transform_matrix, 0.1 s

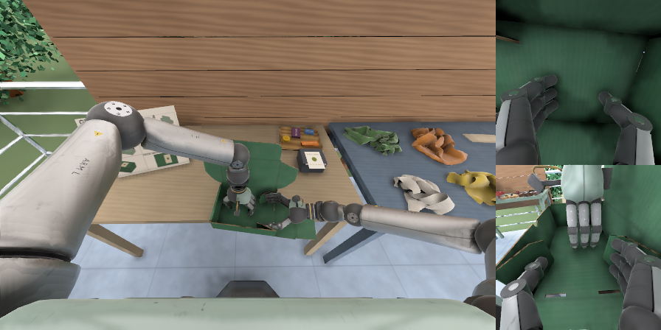R 432 -85 826, 13 95 -29, 99 -14 -1, 100, tips 0 -59 146, 23 58 147, 0 59 147, -23 59 146. L 462 34 801, -3 1 -100, 12 99 0, 67, tips 0 42 145, 23 -41 147, 0 -42 147, -23 -40 146. Base. Head 0 49. Camera 130 0 1461, 66 0 -75, 0 -100 0
right matrix: 0.046 0.990 0.133 0.432 0.283 -0.141 0.949 -0.085 0.958 -0.006 -0.287 0.826; gripper: 0.100; thumb: 0.000 -0.059 0.146; index: 0.023 0.058 0.147; middle: 0.000 0.059 0.147; ring: -0.023 0.059 0.146
left matrix: -0.992 0.123 -0.034 0.462 0.123 0.992 0.009 0.034 0.034 0.004 -0.999 0.801; gripper: 0.067; thumb: 0.000 0.042 0.145; index: 0.023 -0.041 0.147; middle: 0.000 -0.042 0.147; ring: -0.023 -0.040 0.146
base: 0.000 0.000 0.000
head: -0.001 0.851

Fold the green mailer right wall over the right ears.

right matrix: 0.047 0.990 0.133 0.426 0.282 -0.141 0.949 -0.132 0.958 -0.007 -0.286 0.827; gripper: 0.102; thumb: 0.000 -0.061 0.145; index: 0.023 0.060 0.147; middle: 0.000 0.059 0.146
left matrix: -0.991 0.121 -0.051 0.462 0.119 0.992 0.041 0.035 0.055 0.035 -0.998 0.793; gripper: 0.066; middle: 0.000 -0.041 0.147; ring: -0.023 -0.055 0.148
head: -0.002 0.852
